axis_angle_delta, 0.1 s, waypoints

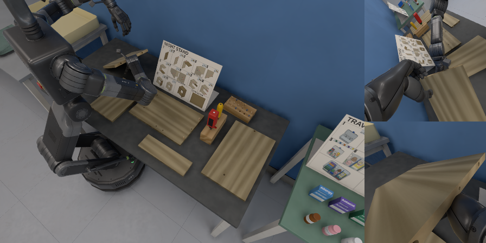R 403 120 69, -32 45 -84, 90 41 -12, 33, tips 15 14 124, 15 79 125, 6 44 74, -10 40 66, -22 39 60. L 428 137 333, -2 13 -99, -19 97 14, 40, tips 15 -19 124, 21 -74 125, 4 -74 125, -12 -75 122, -27 -77 109. Base. Camera -107 -928 1050, 40 40 -83, 71 -70 0

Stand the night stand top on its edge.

right position: 0.0 -0.1 0.4; rotation: -0.92 -0.03 0.39 1.4; gripper: 3.3; thumb: 0.0 -0.1 0.0; index: 0.0 0.0 0.0; middle: 0.0 -0.1 0.0; ring: 0.0 0.1 0.0; little: 0.0 0.0 -0.1
left position: 0.0 0.0 0.1; gripper: 3.9; thumb: 0.0 -0.1 0.0; index: 0.0 0.0 0.0; middle: 0.0 0.0 0.0; ring: 0.0 0.0 0.0; little: 0.0 0.0 0.0
base: 0.0 0.0 0.0
